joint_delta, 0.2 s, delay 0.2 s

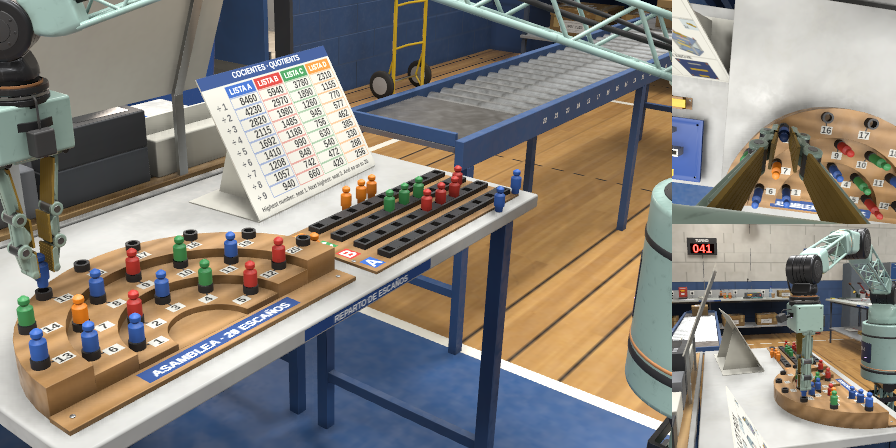R joints -47 66 43 0 71 47, 758 786 955, 0 0 -100, 0 -100 0, 20. Torso joints 150. Base. Camera -308 1374 1487, 59 -71 -39, -76 -64 0

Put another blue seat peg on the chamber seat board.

R500502500500499500491 B500500500
